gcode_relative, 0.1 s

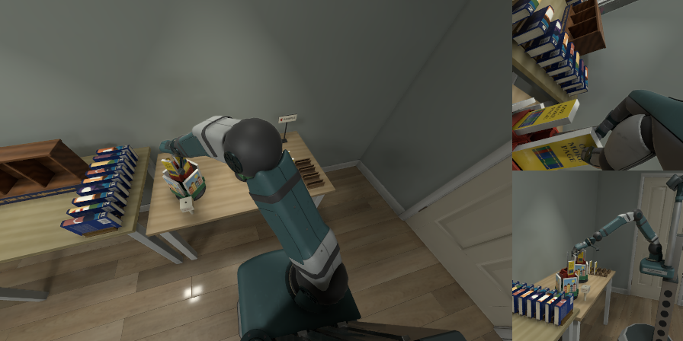R 612 425 333, 53 -2 -85, 39 89 23, 0, tips 16 37 124, 16 59 125, 7 45 63. Base. Head -9 50. Camera 16 161 873, 63 -10 -77, -16 -99 0

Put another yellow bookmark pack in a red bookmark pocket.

G91 G1 X0.8 Y-0.6 Z-2.8 A0.3 B0.4 C-0.6 S0.6
